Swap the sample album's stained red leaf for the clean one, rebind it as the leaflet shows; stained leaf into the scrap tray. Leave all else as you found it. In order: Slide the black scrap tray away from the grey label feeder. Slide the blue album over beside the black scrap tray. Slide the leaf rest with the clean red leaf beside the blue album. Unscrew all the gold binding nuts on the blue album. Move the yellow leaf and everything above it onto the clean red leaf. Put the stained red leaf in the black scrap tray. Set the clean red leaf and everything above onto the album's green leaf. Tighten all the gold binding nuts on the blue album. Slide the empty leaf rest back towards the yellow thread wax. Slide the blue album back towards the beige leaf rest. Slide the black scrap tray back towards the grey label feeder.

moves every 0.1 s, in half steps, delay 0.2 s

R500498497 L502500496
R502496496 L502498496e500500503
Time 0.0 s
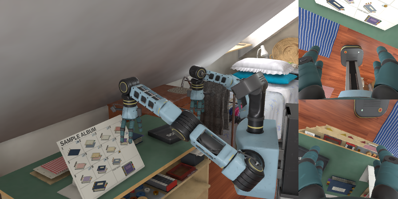C517 R561645666500600500470500405112t519434631i519566631m481566631r481434631e627620690 L479640591500600500530500595112t519566631i519434631m481434631r481566631e534614547

R502488496 L502490496e500492500
R503478498e500478500 L505478496e499478498
R503464498e499466498 L505466496e500468500
R502452499e497456500 L505454496e499462506
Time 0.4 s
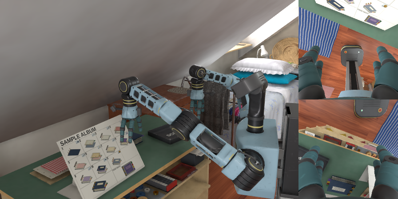C517 R561644666500600500470500405112t519434631i519566631m481566631r481434631e627619690 L479639591500600500530500595112t519566631i519434631m481434631r481566631e534614547

R500442497e496446498 L502442496e502466519
R500432497e496438498 L502432496e504468530
R502432496e498436497 L502434496e503462523
R502434496e498438497 L503436498e503452513
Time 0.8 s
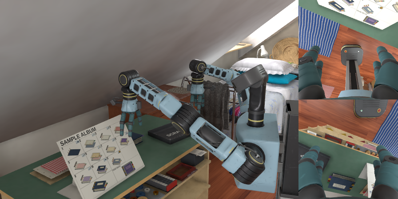C517 R561636666500600500470500405112t519434631i519566631m481566631r481434631e627612690 L479631591500600500530500595112t519566631i519434631m481434631r481566631e534608548

R503440498e499440498 L505442496e500446503
R500438497e499440498 L505440496e500444503
R502440499e499440498 L502440496e500444500
R500440497e499440498 L502440496e500444500
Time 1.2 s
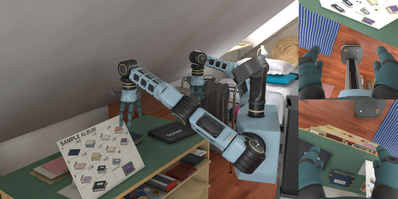C517 R561625666500600500470500405112t519434631i519566631m481566631r481434631e627602689 L479620591500600500530500595112t519566631i519434631m481434631r481566631e535600551

R502440496e499442498 L502442496e499442498
R502440496e497442500 L502442496e499442498
R503442498e500442500 L505442496e499440498
R502440499e499440498 L505440496e500442500
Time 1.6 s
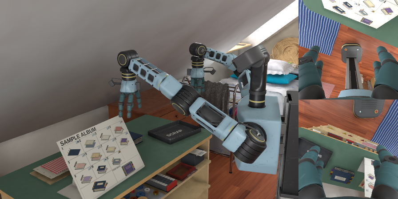C517 R561615666500600500470500405112t519434631i519566631m481566631r481434631e627592689 L479610591500600500530500595112t519566631i519434631m481434631r481566631e535591551

R502440499e499440498 L505442496e499442498
R502440496e497440500 L502442496e500442500
R502438496e497440500 L502440496e500444500
R502438496e497440500 L503438495e501444502
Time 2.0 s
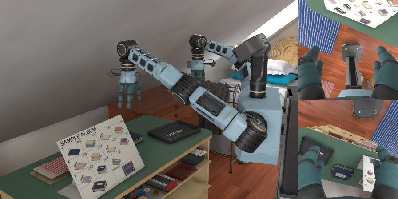C517 R561605666500600500470500405112t519434631i519566631m481566631r481434631e627582689 L479600591500600500530500595112t519566631i519434631m481434631r481566631e535580550

R502438496e499440498 L505438496e501444502
R502440496e499440498 L505442496e500442500
R502446496e500442500 L503448495e497434487
R500454497e501448502 L503456495e494422469
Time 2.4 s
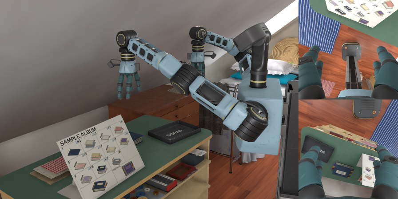C517 R561596666500600500470500405112t519434631i519566631m481566631r481434631e627572689 L479591591500600500530500595112t519566631i519434631m481434631r481566631e535570551

R500466497e500462503 L503468495e494440474
Re498478501 Le496466485
L503492495
hold
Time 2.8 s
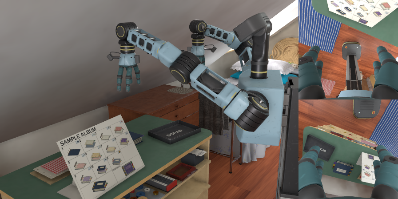C517 R561588666500600500470500405112t519434631i519566631m481566631r481434631e627563690 L479583591500600500530500595112t519566631i519434631m481434631r481566631e534559547

R503496498
hold
hold
hold
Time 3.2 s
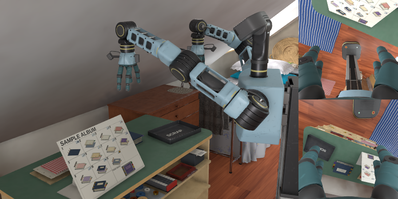C517 R560588666500600500470500405112t519434631i519566631m481566631r481434631e627562690 L479583591500600500530500595112t519566631i519434631m481434631r481566631e534557547

R496508495500488500500t500508500i500492500m500492500r500508500 L503510488500496500500t500492500i500508500m500508500r500492500
R492520493500474500500t500512500i500488500m500488500r500512500e486516508 L502524480500492500500t500488500i500512500m500512500r500488500
R483542491500450500500t500511500i500489500m500489500r500511500e477530516 L505544468500486500500t500488500i500512500m500512500r500488500
R474560487500428500500t500511499i500489499m500489499r500511499 L508564455501480502500t500489500i500511500m500511500r500489500e482468400
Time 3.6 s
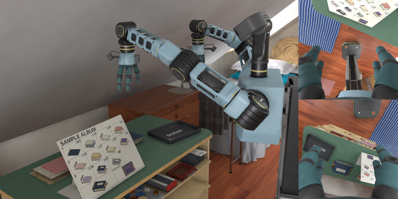C517 R560588666500600500473500404108t519438632i519562632m481562632r481438632e627562690 L479584591500600500529500596108t519562631i519438631m481438631r481563631e534557546

R469576484500410500500t500511500i500489500m500489500r500511500 L509580444503476500500t500489500i500511500m500511500r500489500e481478395
R466584483501400502500t500511500i500489500m500489500r500511500 L510588441503474500500t500489500i500511500m500511500r500489500e478498398
R465588482501394502500t500512500i500488500m500488500r500512500 L510592439502472499500t500489500i500511500m500511500r500489500e476510409
R464588483501392502500t500512500i500489500m500489500r500511500 L510592439502472499500t500489500i500511500m500511500r500489500e474522416
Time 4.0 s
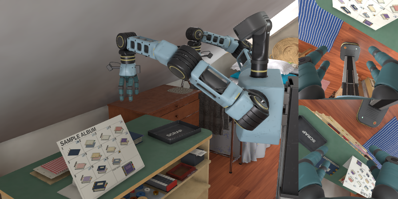C517 R556599665501600500514500401079t519453631i519548631m481548631r481452631e623567692 L479595584499600500518500598079t519547631i519451631m481451631r481549631e532551530

R464590483500392500500t500512500i500489500m500489500r500511500 L508594440502472499500t500489500i500511500m500511500r500489500e479526425
R464590483498392501500t500512500i500488500m500488500r500512500 L508594440500472500500t500488500i500511500m500511500r500489500e480534429
R464590483498392501500t500512500i500488500m500488500r500512500 L507594438500470500500t500495500i500511500m500511500r500489500e481538434
R464590483500392503500t500512500i500488500m500488500r500512500 L507594438500470500500t500495500i500505500m500505500r500495500e484540438
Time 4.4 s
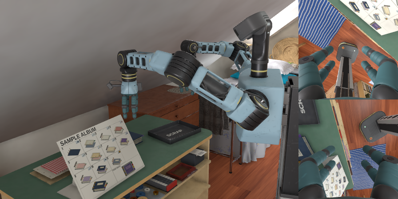C517 R549614662501600500569499428052t519467631i519536631m481536631r481464631e619569693 L480611574500600500502500600054t519534631i519464632m481464632r481536631e528553515

R465590485500392503500t500505500i500487500m500487500r500513500 L507596438500470500500t500499500e484546438
R465590485500392503500t500505500i500494500m500494500r500506500 L508596440500472500500t500491498i500510497m500510497r500490497e488546446
R464588483500392503500i500494500m500494500r500506500 L508594440500472500500t500499500i500502500m500502500r500498500e488552446
R464590483500392503500t500510497i500489496m500489496r500511496 L508594440500472497500i500501500m500501500r500499500e490554449
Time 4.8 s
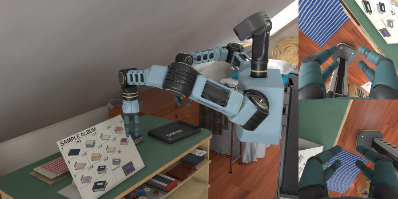C517 R543629660501600500598499482027t519479631i519522632m481522632r481478632e612571693 L481627564499600500484500599041t519528631i519471632m481471632r481529632e526559503

R464590483500392503500t500501499i500498499m500498499r500502499 L507594441502470499500e492562448
R465590485500392503500t500499500 L506596439500470500500e496560453
R463590486500392503500i500503501m500503501r500497501 L506596439500470500500e499554457
R463590486500392503500i500502501m500502501r500498501 L508594440500470500500e502558458
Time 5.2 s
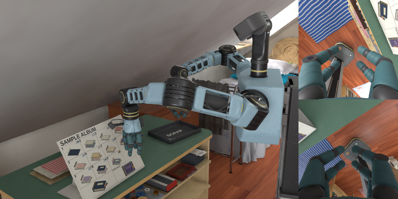C517 R537643657501600500593499536013t519485630i519515630m481515630r481485630e604573692 L482641556500600500470500595037t519527631i519474631m481474631r481526631e524568494

R463590486500392503500 L508594440500472500500e503556462
R463590486500394503500 L507594441500472500500e505552465
R464586487500396503500 L508592443500472500500e506552469
R467580488500404503500 L507584448500474500500e506550475
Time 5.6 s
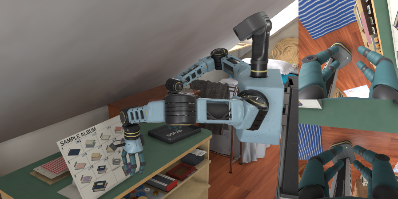C517 R530660655501600500548500588020t519482631i519518631m481518631r481482631e594577690 L483659545500600501452500588037t519527631i519473631m481473631r481527631e524578486

R474564490500422503500 L508566458498478501500
R483546491500444503500 L505548468498484501500
R492526496500468503500
L504510492
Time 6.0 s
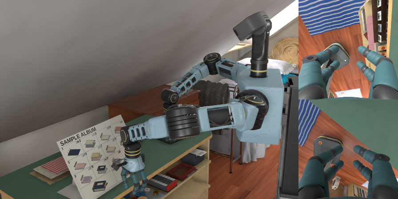C517 R525672653501600500502500600020t519482631i519518631m481518631r481482631e585583686 L483672537500600500441500581037t519527631i519473631m481473631r481527631e526585481

hold
hold
hold
hold
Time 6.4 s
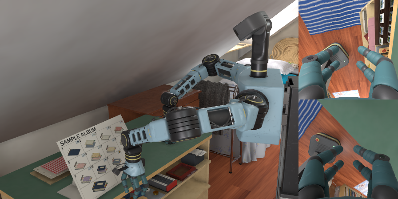C517 R524675652500600500487500599020t519482631i519518631m481518631r481482631e583585685 L483675535500600500438500578037t519527631i519473631m481473631r481527631e526587480

hold
hold
R503496500
hold
L504498499
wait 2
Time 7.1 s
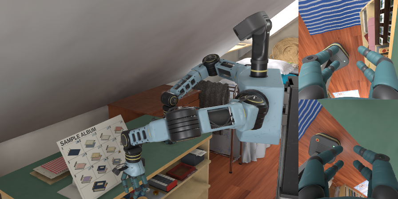C517 R524675652500600500488500599020t519482631i519518631m481518631r481482631e584584686 L483675535500600500438500578037t519527631i519473631m481473631r481527631e526587480

hold
hold
B500500496
B500500490
B500500483
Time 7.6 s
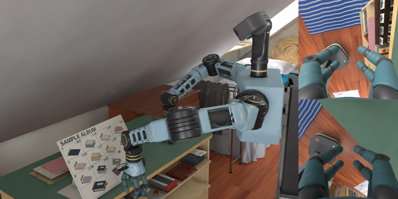C517 R524675653500600500488500599020t519482631i519518631m481518631r481482631e584584686 L484675535500600500438500578037t519527631i519473631m481473631r481527631e526587480

R503500500 B500500476
B500500469
B500500463
B500500456
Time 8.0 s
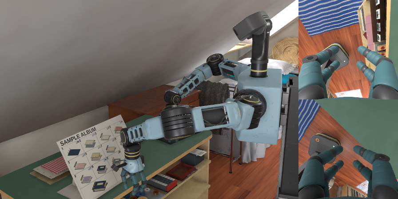C517 R529675658500600500494500600020t519482631i519518631m481518631r481482631e589584687 L482675543500600500443500582037t519527631i519473631m481473631r481527631e522587485

B500500450
B500500444
B500500439
B500500435
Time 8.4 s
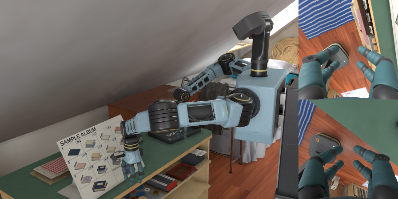C517 R543675670500600500508500600020t519482631i519518631m481518631r481482631e605585690 L480675562500600500455500589037t519527631i519473631m481473631r481527631e512587498

B500500431
B500500426
B500500423
B500500421
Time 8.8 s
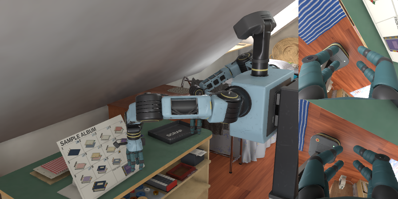C517 R562675681500600500525500597020t519482631i519518631m481518631r481482631e630585690 L482675587500600500471500596037t519527631i519473631m481473631r481527631e501587520

B500500419
B500500417
B500500416
B500500416
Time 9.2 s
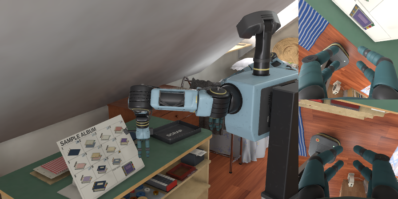C517 R591675692500600500547500588020t519482631i519518631m481518631r481482631e659584684 L490675619500600500495500600037t519527631i519473631m481473631r481527631e493587550

B500500416
B500500417
B500500419
B500500421
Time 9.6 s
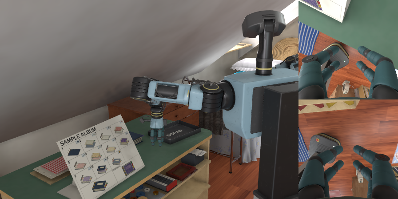C517 R628675695500600500570500571020t519482631i519518631m481518631r481482631e688584670 L511675654500600500523500597037t519527631i519473631m481473631r481527631e493587582

B500500424
B500500427
B500500431
B500500435
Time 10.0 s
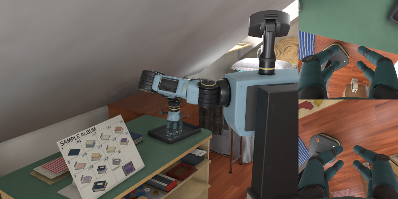C517 R654675690500600500584500555020t519482631i519518631m481518631r481482631e710585651 L531675674500600500543500590037t519527631i519473631m481473631r481527631e501587612

B500500440
B500500446
B500500452
B500500457
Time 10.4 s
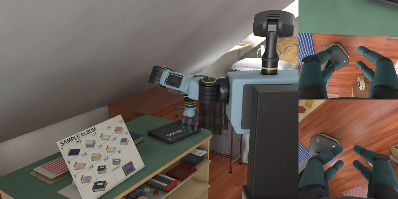C517 R681675680500600500594500535020t519482631i519518631m481518631r481482631e725585631 L557675691500600500562500579037t519527631i519473631m481473631r481527631e512587635

B500500463
B500500470
B500500478
B500500485
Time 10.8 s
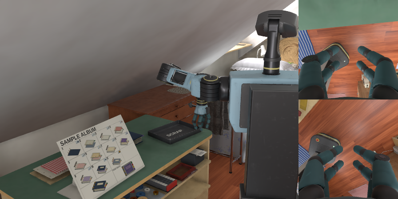C517 R694675671500600500597500523020t519482631i519518631m481518631r481482631e733585617 L573675698500600500571500571037t519527631i519473631m481473631r481527631e522587648

B500500491
B501502497
B502509500
B504520501
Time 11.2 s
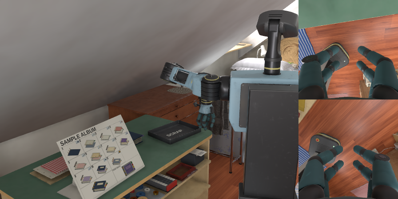C517 R698675668500600500598500519020t519482631i519518631m481518631r481482631e736585611 L578675699500600500574500568037t519527631i519473631m481473631r481527631e526587653

B507532501
B510542501
B511550501
B512555501
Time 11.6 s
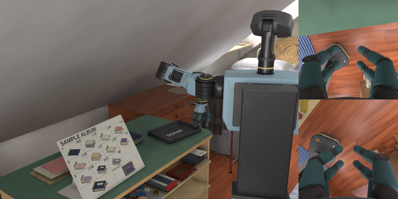C517 R689675672499600500598500520020t519482631i519518631m481518631r481482631e728585615 L569675704499600500574500568037t519527631i519473631m481473631r481527631e519587657

L501498497 B514559500
B514560500
B513559501
B512556501
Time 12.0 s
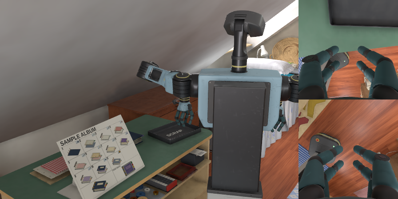C517 R666675684500600500598500520020t519482631i519518631m481518631r481482631e706585625 L546675715500600500573500568037t519527631i519473631m481473631r481527631e497587667

B512551501
B510543501
B508534501
B505524500
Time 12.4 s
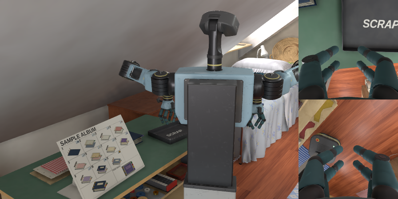C517 R643675695500600500598500520020t519482631i519518631m481518631r481482631e684584637 L523675726500600500573500568037t519527631i519473631m481473631r481527631e474587678

B503512500
hold
hold
hold
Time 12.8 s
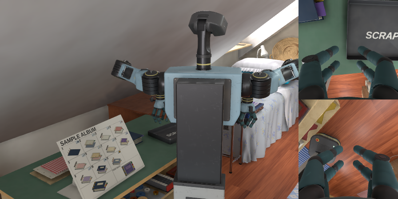C517 R635675699500600500598500520020t519482631i519518631m481518631r481482631e674585641 L515675730500600500573500568037t519527631i519473631m481473631r481527631e464587683

hold
hold
hold
hold
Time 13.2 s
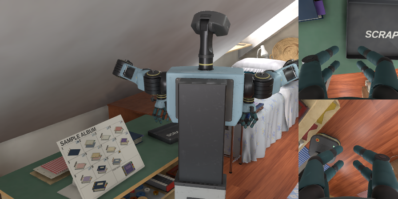C517 R636675699500600500598500520020t519482631i519518631m481518631r481482631e674584642 L516675729500600500573500568037t519527631i519473631m481473631r481527631e464587683

hold
L501510494
L501526494
L502550489500502500500
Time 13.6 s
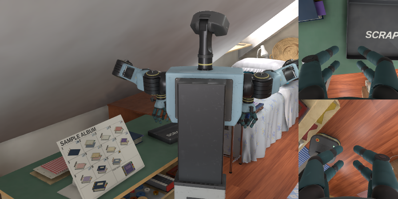C517 R636675699500600500598500520020t519482631i519518631m481518631r481482631e674585642 L516675729500600500573500568037t519527631i519473631m481473631r481527631e464587683

L503570486
L503582483e516546509
L503586483e516552509
L503576486502502499500e514544507
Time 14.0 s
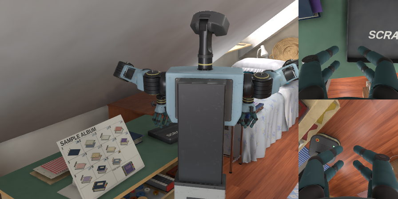C517 R636675699500600500598500520020t519482631i519518631m481518631r481482631e674585642 L516684728500600500574500568038t519527631i519473631m481473631r481527631e466590684

L502566489
L500554493
L499544496
L501532497
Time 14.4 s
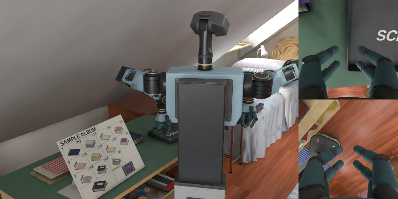C517 R636675699500600500598500520020t519482631i519518631m481518631r481482631e674585642 L517697726500600500574500567038t519527631i519473631m481473631r481527631e468597685

L501524497
hold
hold
hold
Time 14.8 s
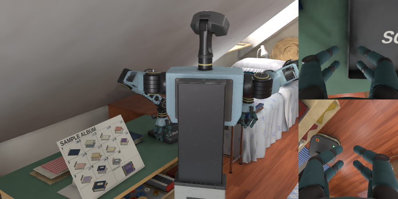C517 R636675699500600500598500520020t519482631i519518631m481518631r481482631e674585642 L517703726500600500574500567038t519527631i519473631m481473631r481527631e470600686

hold
Lt500494500i500505500m500505500r500495500
hold
Lt500494500i500505500m500505500r500495500
Lt500494500i500505500m500505500r500495500
Lt500494500i500505500m500505500r500495500
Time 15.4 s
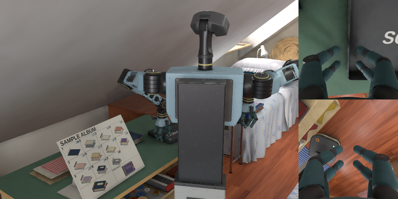C517 R636675699500600500598500520020t519482631i519518631m481518631r481482631e674585642 L517703726500600500574500567031t519523631i519476631m481476631r481524631e471601686

Lt500494500i500505500m500505500r500495500
Lt500494500i500505500m500505500r500495500
Lt500494500i500505500m500505500r500495500
Lt500494500i500505500m500505500r500495500
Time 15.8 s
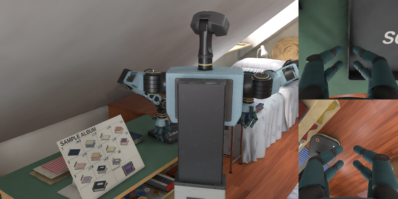C517 R636675699500600500598500520020t519482631i519518631m481518631r481482631e674585642 L517703726500600500574500567018t519516631i519481631m481481631r481519631e471601686

Lt500494500i500505500m500505500r500495500
Lt500494500i500505500m500505500r500495500
Lt500499499i500505500m500505500r500495500
Li500505500m500505500r500495500
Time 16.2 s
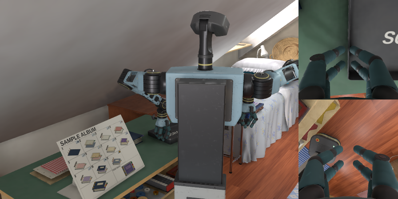C517 R636675699500600500598500520020t519482631i519518631m481518631r481482631e674585642 L517703726500600500574500567007t519510632i519486631m481486631r481514631e471601686

Li500503500m500501500r500495500
Lt500499499i500501499m500501499r500499499
Lt500483492i500523487m500523487r500478487
Lt500470480i500541466m500542466r500460466
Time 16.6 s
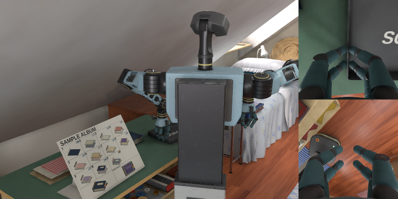C517 R636675699500600500598500520020t519482631i519518631m481518631r481482631e674585642 L517703726500600500574500567001t519509631i519491632m481491632r481508631e471601686

Lt500464469i500547447m500548447r500454448
Lt500465470m500547448r500455449
Li500546448
Lt500466471r500456450
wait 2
L498498511500496500500
L493498526500494500500
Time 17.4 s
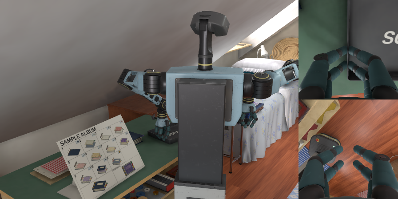C517 R636675699500600500598500520020t519482631i519518631m481518631r481482631e674585642 L517703726500600500575500567000t519505629i519494630m481493630r481505630e471601686

L486498551500488500500
L480498571501486502500
L476498583501482502500
L476496586503482501500
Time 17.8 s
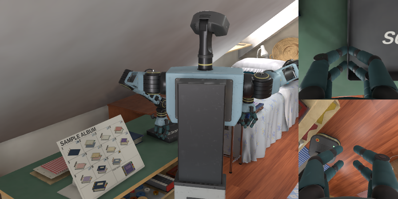C517 R636675699500600500598500520020t519482631i519518631m481518631r481482631e674585642 L515703731500600500572500570000t519505629i519494630m481493630r481505630e472602687

L479496572502484499500
L485496553502488499500
L491498530
L496498512503496501500
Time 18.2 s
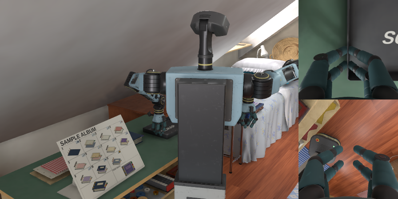C517 R636675699500600500598500520020t519482631i519518631m481518631r481482631e674585642 L512703744500600499566501576000t519505629i519493630m481493630r481505630e479605689

hold
hold
L499496498
hold
